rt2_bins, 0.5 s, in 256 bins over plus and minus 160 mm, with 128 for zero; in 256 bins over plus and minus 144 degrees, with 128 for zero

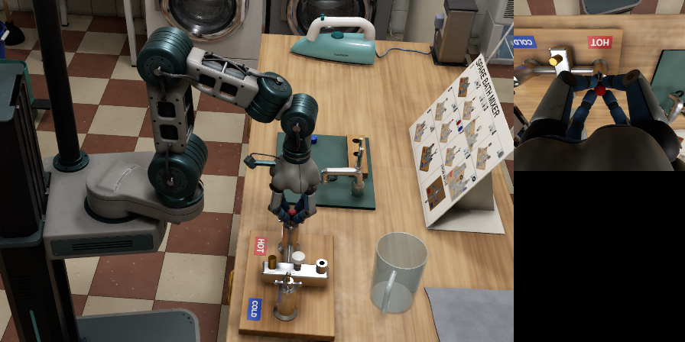R 451 -155 137, 0 0 -100, 83 55 0, 19, tips 0 -18 157, 19 0 156, 0 21 157, -19 0 157. Base. Camera 187 -1316 1221, 12 77 -63, 99 -13 3

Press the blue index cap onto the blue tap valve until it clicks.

0 140 160 155 128 118 131 206 128 124 128 130 128 129 128 129 128 125 128 128 128 128 128
